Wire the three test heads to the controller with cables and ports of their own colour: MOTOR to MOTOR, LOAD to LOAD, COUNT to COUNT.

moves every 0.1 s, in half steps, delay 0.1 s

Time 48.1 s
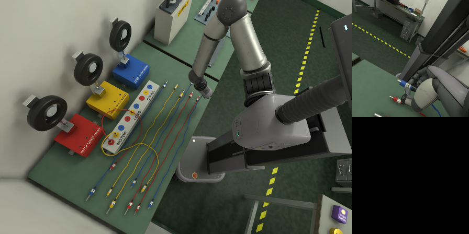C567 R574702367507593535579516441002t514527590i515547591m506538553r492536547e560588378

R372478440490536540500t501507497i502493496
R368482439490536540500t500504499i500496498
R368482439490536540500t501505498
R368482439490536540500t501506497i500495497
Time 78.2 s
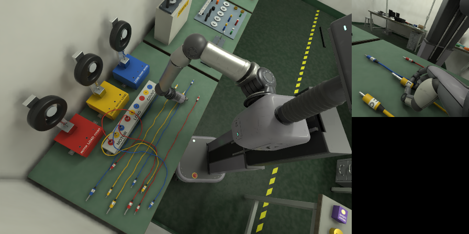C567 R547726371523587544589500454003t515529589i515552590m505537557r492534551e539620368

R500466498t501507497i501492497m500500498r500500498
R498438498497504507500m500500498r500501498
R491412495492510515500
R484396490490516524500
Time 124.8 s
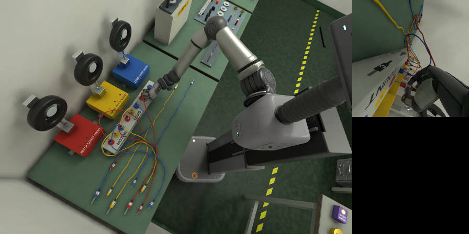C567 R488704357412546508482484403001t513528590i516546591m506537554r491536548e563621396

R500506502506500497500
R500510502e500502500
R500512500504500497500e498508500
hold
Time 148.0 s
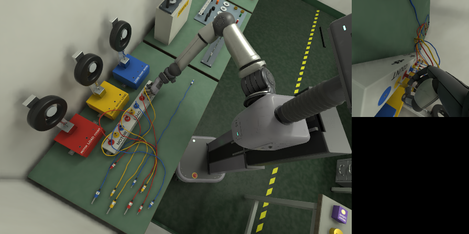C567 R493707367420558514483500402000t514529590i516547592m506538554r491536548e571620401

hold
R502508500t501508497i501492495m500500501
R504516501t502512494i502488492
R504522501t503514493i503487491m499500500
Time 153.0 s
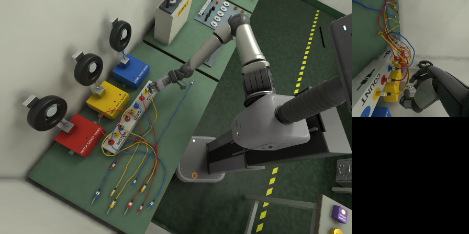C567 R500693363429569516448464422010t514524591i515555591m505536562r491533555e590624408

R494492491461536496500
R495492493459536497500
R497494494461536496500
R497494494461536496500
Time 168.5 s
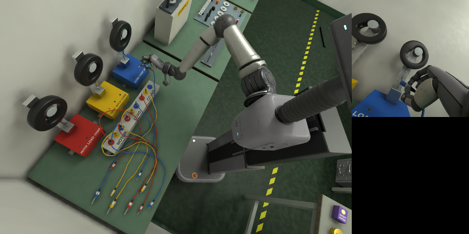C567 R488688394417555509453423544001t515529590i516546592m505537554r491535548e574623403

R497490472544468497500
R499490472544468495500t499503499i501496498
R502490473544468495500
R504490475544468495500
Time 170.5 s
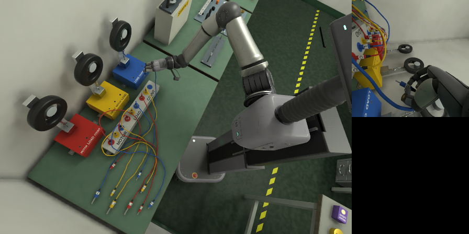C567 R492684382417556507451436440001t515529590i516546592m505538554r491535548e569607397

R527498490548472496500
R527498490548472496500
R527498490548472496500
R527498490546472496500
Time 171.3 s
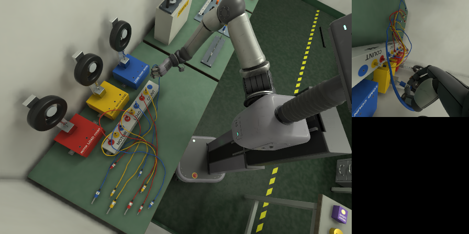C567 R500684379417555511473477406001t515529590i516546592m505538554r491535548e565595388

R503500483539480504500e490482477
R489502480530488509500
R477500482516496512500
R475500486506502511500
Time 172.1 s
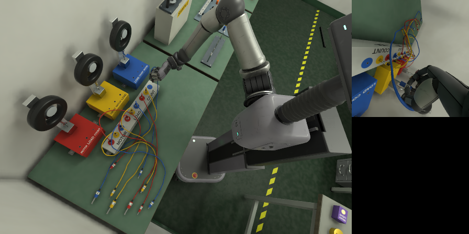C567 R498684376413546515482497402001t515529590i516546592m505538554r491535548e563592384

hold
R500520498
R500544498500500498500
R500566498497500496500
R500576500497500496500
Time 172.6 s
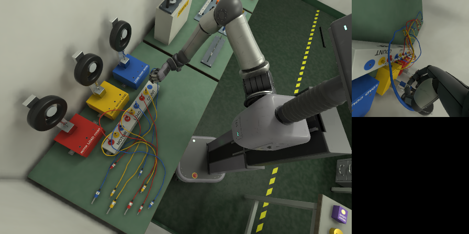C567 R497688376413547515482497402001t515529590i516546592m505538554r491535548e561594385

R502572498
R502564500500500498500
R502552498500500498500
R502542498
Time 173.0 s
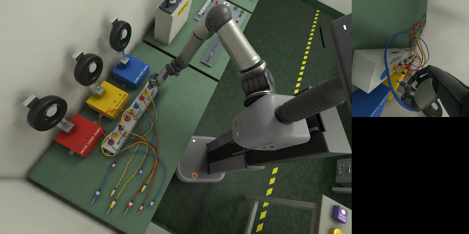C567 R497699376413548514482496402001t515529590i516546592m505538554r491535548e558604387

R502526498
hold
hold
hold
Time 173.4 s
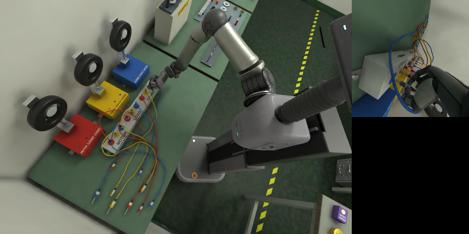C567 R497703376414549514482496402001t515529590i516546592m505538554r491535548e556609388

hold
R502504498
R502508498500500498500
R502512498
R502512498
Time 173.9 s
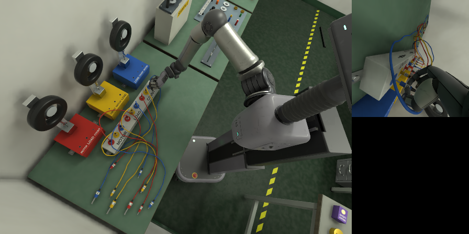C567 R498704376414549514482496402001t515529590i516546592m505538554r491535548e556609388

hold
hold
hold
hold
R500508500t501508497i501492496m500500501
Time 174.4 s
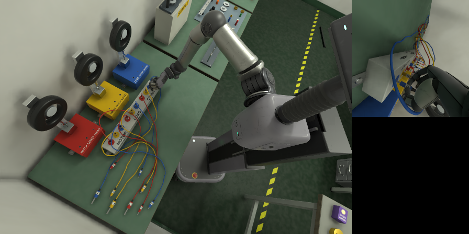C567 R498706376414549514482496402001t515528590i516546592m505538554r491535548e555611388

R500516500t502513494i502488492
R502522502t502514493i502487491m500500499
R502526502t502517490i502484488r500501499
R502528502t503520488i504482486
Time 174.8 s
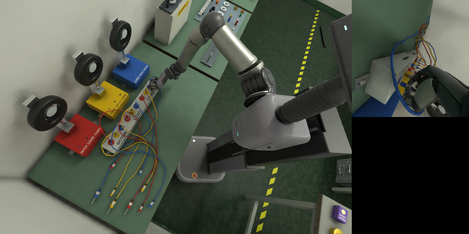C567 R498708376414549514482496402000t514529590i516546592m505538554r491535548e555612388

R503530504t504522486i505480483
R501526504t505524484i505478481
R500520502500500498500t506525482i506476478
R500510500t508526481i507475476
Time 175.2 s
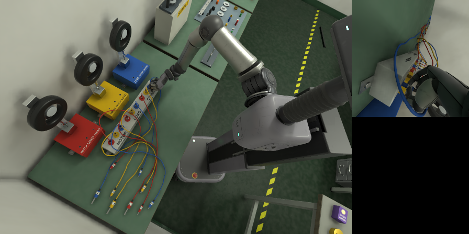C567 R498710376413548514482495402000t511530589i515546593m505537553r491536547e554615388

R500500498
R502496498
hold
hold
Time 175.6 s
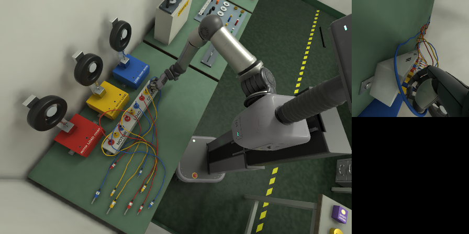C567 R498710376414549514482495402000t511531590i515546592m505537553r491536547e554615388

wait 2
Rt504514492i504485490
Rt499500500i500499500
R500498498t500499500i500501500
Rt500497500i500503500
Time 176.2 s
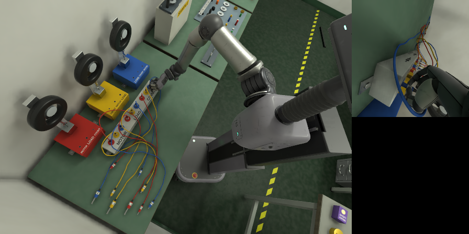C567 R498709376414549514482495402000t511529590i515547593m505537553r491536547e554615388

Rt501497499i500504499
Rt501492501i499509499m500499502r500499502
Rt502493500i499507499m500500505r500498505
R502498498t502498501m500499506r500498506
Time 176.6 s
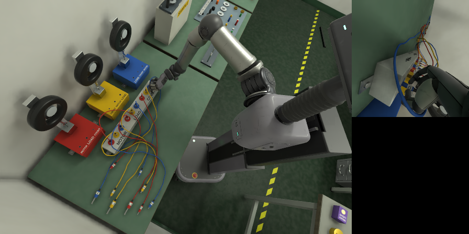C567 R497709376414549514482495402009t512524590i515554592m505537554r491536548e554614388

Rt502501500i500501500m500500505r500499505
Rm500500504r500500503
R502498498m500500503r500500502
R502496498i500499500
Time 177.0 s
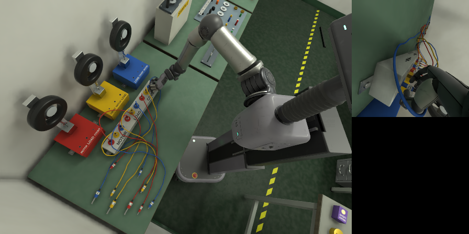C567 R498709376414549514482495402011t514523591i515556592m505537561r491534554e554614388

R510488496e512490508
R521474494
R533454492
R541434491
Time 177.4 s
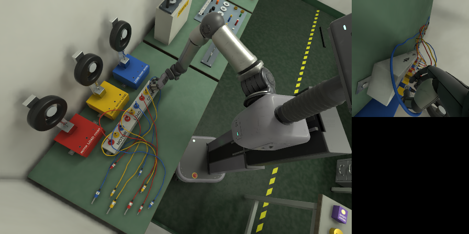C567 R499707376414549514482495402010t514523590i515555592m505536562r491534555e555613389

R532418487496506499500
R511408482487518496500
R489410480478530491500
R470420479472538490500
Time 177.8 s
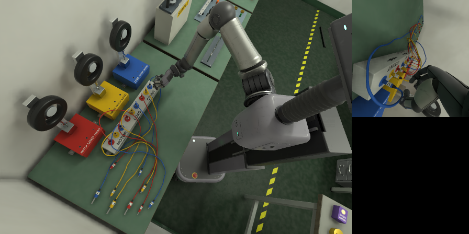C567 R503695374415551516477492403010t514523590i515555592m505536562r491534555e560602388

R460430478470542489500
R454436479470542489500
R452442480468544489500
R454444479468544489500
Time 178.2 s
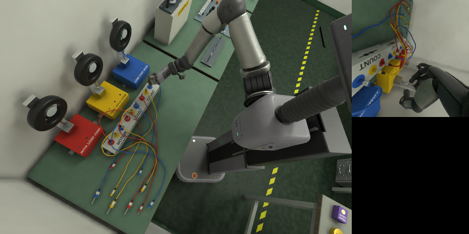C567 R497685372423559525456480413010t514523590i515555592m505536562r491534555e564592385

R458448479468544491500
R464452478468542491500
R470458479468542491500
R474462478468542491500
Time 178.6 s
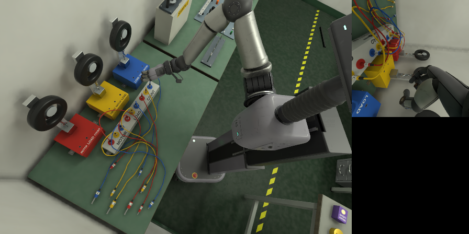C567 R491677369433568531436469430010t514523590i515555592m505536562r491534555e565587382

R478466479468544493500
R485470480468544493500e497478472
R490476479469544495500
R494480479467544495500
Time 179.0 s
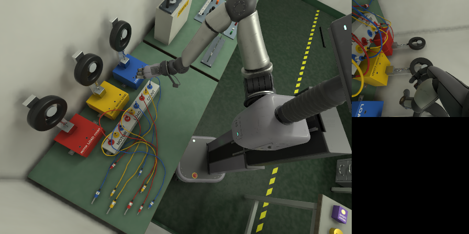C567 R488673366444576533421462453010t514523590i515555592m505536562r491534555e565583377

R496482478467542497500
R498484478465542498500
R498484478465542498500
R498484476465542498500
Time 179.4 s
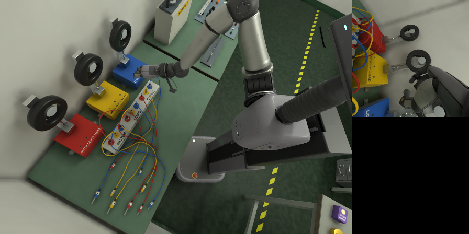C567 R488670363452583530412457479010t514523590i515555592m505536562r491534555e564580372

R498484474464540500500
R497484472464540500500
R497484472464540502500
R495482470462540502500
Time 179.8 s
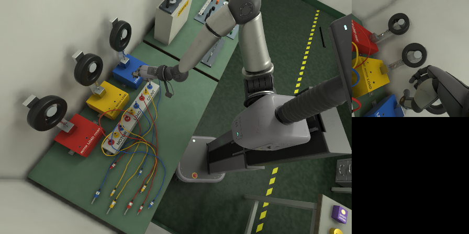C567 R487668359459588523410456507010t514523590i515555592m505536562r491534555e563578369

R495482470462538502500
R495484470462538504500
R497486470462538504500
R497488468462538504500
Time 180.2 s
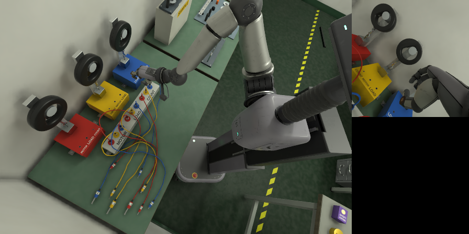C567 R486666355461591513415459534010t514523590i515555592m505536562r491534555e563577366

R499492468462538504500
R503498469462538504500
R507504470462538504500
R512508472462538504500
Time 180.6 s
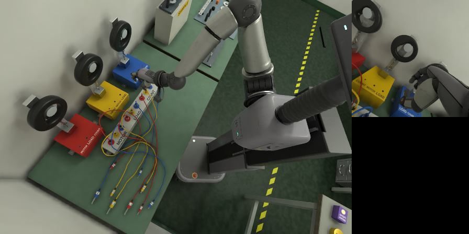C567 R486665350461592502426467558010t514523590i515555592m505536562r491534555e562577364

R516514473462538504500
R520524474462538504500e484524513
R526532475463538506500
R530540475463540506500
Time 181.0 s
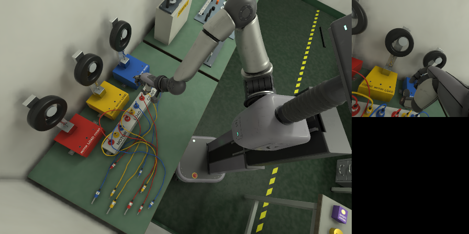C567 R488668346458590492441479578010t514523590i515555592m505536562r491534555e560579365

R535544476464538506500
R533544478466534504500
R527536481472528503500
R520526487480520501500
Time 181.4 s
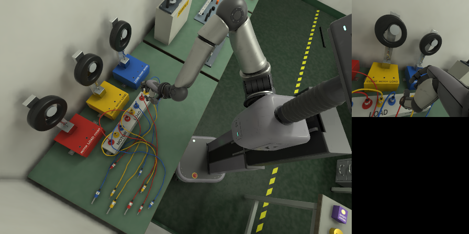C567 R493674342453587484458494590010t514523590i515555592m505536562r491534555e557584367

R514516489488514502500
hold
hold
R502500498
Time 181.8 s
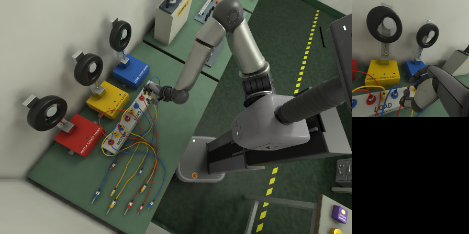C567 R495677341451585481465500594010t514523590i515555592m505536562r491534555e555586368

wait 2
B501501503
B503504513
B506509528
B509513543
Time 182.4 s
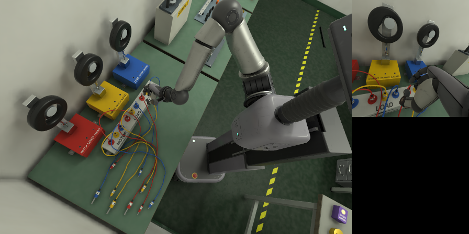C567 R494677339451585481464500593010t514523590i515555592m505536562r491534555e553586366

B511517555
B513520564
B514522571
B515523574
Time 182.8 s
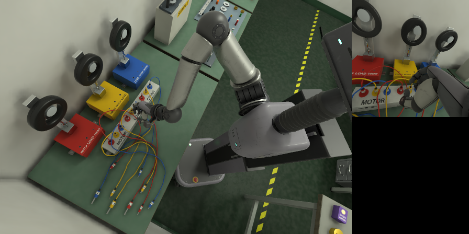C567 R485677312454585473450500587010t514523590i515555592m505536562r491534555e539586348

B514523574
B514522571
B513520565
B511517556
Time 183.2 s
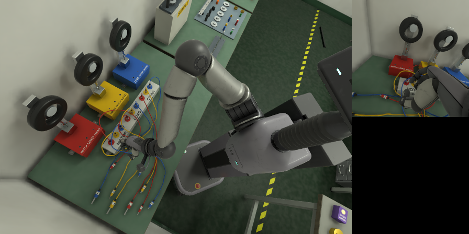C567 R479677273461585464433500574010t514523590i515555592m505536562r491534555e525586320

B509513544
B506509530
B503504515
hold
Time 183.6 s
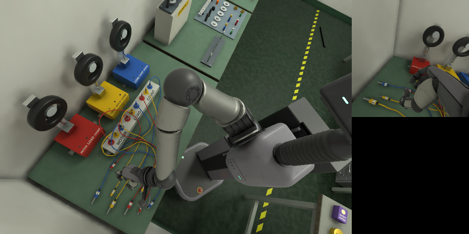C567 R480677248466585460423500564010t514523590i515555592m505536562r491534555e519586302

R503498503
hold
hold
hold
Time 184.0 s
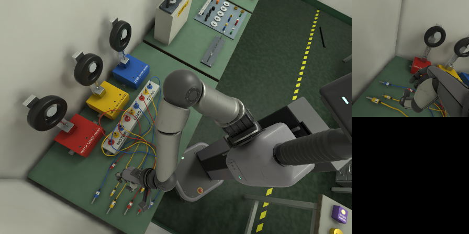C567 R480677248466585459423500564010t514523590i515555592m505536562r491534555e518586301

E496500
E477500
E449500
E427500
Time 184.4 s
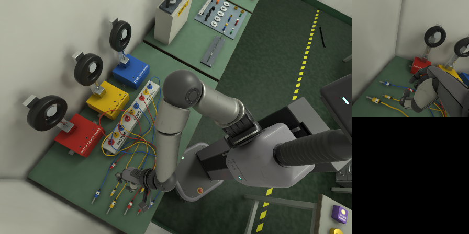C567 R480677248466585459423500564010t514523590i515555592m505536562r491534555e518586301

E425500
E446500
hold
hold
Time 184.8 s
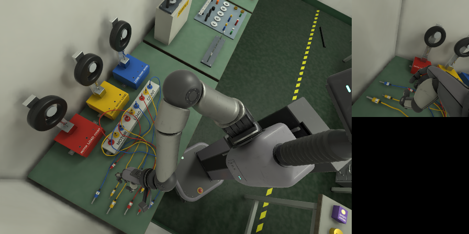C567 R480677248466585459423500564010t514523590i515555592m505536562r491534555e518586301

hold
hold
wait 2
R524498486502502500500t501499500i500501500
R550498475504502502500
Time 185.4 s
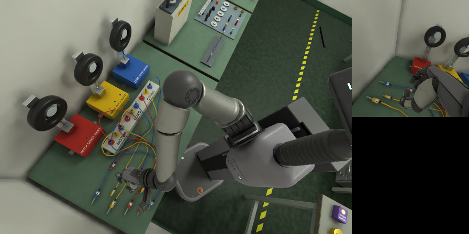C567 R480677248466585459423500564010t514523590i515555592m505536562r491534555e518586301

R587498457506502502500t500499500
R613502447506502502500
R627522447
R627548453500500500500
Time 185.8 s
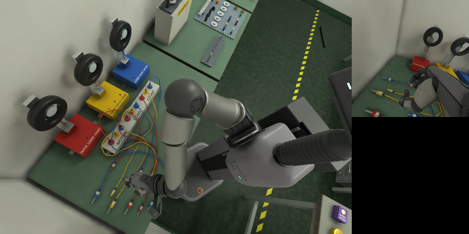C567 R490677243465585461424498565011t514522590i515556592m505536562r491534555e520585293

R610584463498500500500
R590614471496500498500
R570636477496500498500
R552644479
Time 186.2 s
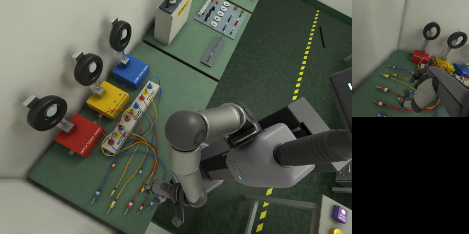C567 R508687237465585462424498565011t514522590i515556592m505536562r491534555e520592275

R532638482496498498500
R516622484
R504592488
R500564492
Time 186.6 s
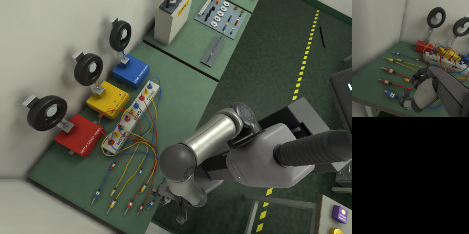C567 R514709233466585460424500565011t514522590i515556592m505536562r491534555e519611261

R500536496500500500500
hold
hold
hold
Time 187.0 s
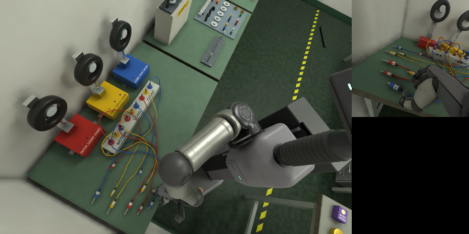C567 R514717232466585460424500565011t514522590i515556592m505536562r491534555e519618258

hold
hold
hold
R500498502
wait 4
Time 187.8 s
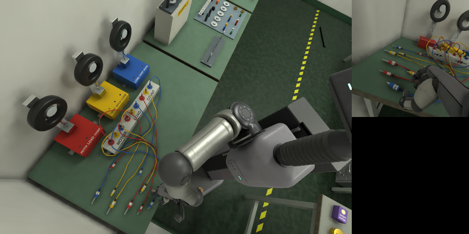C567 R514717233466585460424500565011t514522590i515556592m505536562r491534555e519618259

R488514492500496500500
R474528482500492502500
R468538476500488502500
R470540476
R478536482500492500500
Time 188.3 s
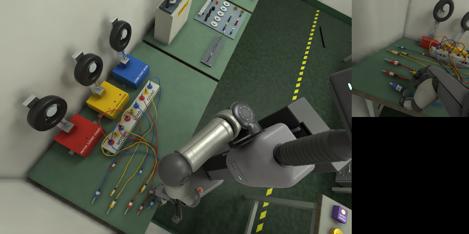C567 R511720231467585459422500562011t514522590i515556592m505536562r491534555e519620258

R488530488
R494520494
hold
hold
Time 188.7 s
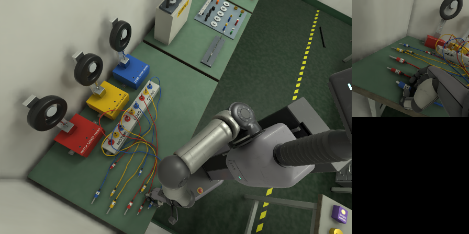C567 R508725228468585458420500560011t514522590i515556592m505536562r491534555e519624257

hold
hold
R500502498t500505500i500495500
hold
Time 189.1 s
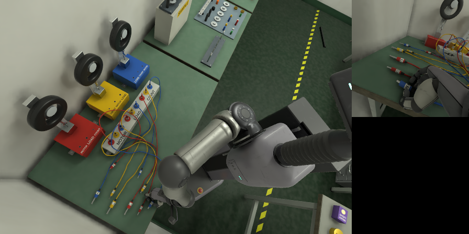C567 R508726228468585457420500559011t515522590i515556591m505536562r491534555e519624257

hold
Ri501495500
Rt499497500
Ri500495500
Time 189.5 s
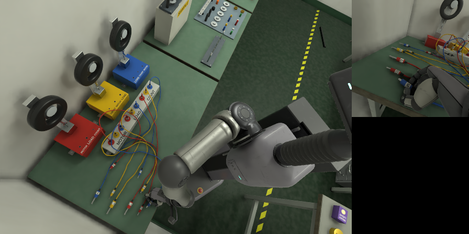C567 R508726228468585458420499560005t515527590i515552592m505536562r491534555e519624257

Ri500495500
Ri501495500
R504502498i501495500
Ri501494499
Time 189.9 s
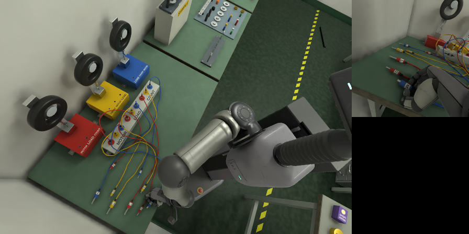C567 R507726228468585458420499560006t514524590i516548592m505536562r491534555e519624257

Ri500494499
Rt500501500i500498498
R504498498t501506499i501495497m500500499r500500499
R504480498t501509497i502492495m500500497r500500498
